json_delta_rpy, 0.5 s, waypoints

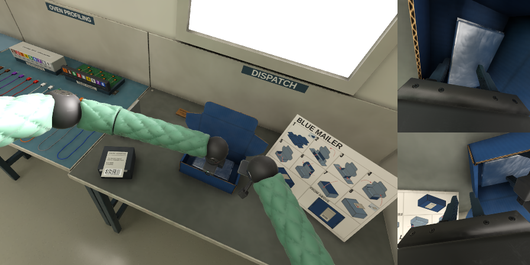R 840 -214 115, 49 9 -86, -19 98 0, 28. L 831 -61 29, 29 5 -96, 94 17 30, 64. Base. Camera 321 -195 808, 61 27 -74, 53 -84 13

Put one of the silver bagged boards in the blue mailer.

{"right": {"position": {"x": 0.3, "y": 0.1, "z": -0.2}, "rotation": {"roll": -0.1, "pitch": 0.0, "yaw": -0.1}}, "left": {"position": {"x": 3.0, "y": 9.3, "z": 71.0}, "rotation": {"roll": 0.3, "pitch": 0.7, "yaw": -2.5}}, "base": {"forward": 0.0, "left": 0.1, "turn_left": 0.0}}
